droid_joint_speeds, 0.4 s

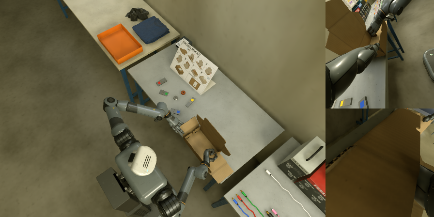R joints -9 14 -29 100 -18 -9 -54, 577 -122 861, 93 -25 -27, 25 97 -1, 0, tips 17 34 109, 24 50 110, 6 45 63, -14 43 56. L joints 11 82 -33 129 84 -44 -25, 439 225 897, -1 1 -100, -43 90 2, 25, tips 57 -103 74, 34 -144 95, 6 -144 112, -22 -144 97. Torso joints 699. Base. Camera 25 -288 2438, 26 39 -88, 80 -59 -3

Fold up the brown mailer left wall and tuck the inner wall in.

[0.00, 0.00, 0.00, 0.00, 0.00, 0.00, 0.00, 1.00, 0.000, 0.000, 0.000, 0.000, 0.000, 0.000, 0.000, 0.000, 0.000, 0.000, 0.000, 0.000, 0.00, 0.00, 0.00, 0.00, 0.00, 0.00, 0.00, 0.69, 0.000, 0.000, 0.000, 0.000, 0.000, 0.000, 0.000, -0.007, -0.016, 0.000, 0.000, 0.000, 0.000, 0.000, 0.000, 0.000]
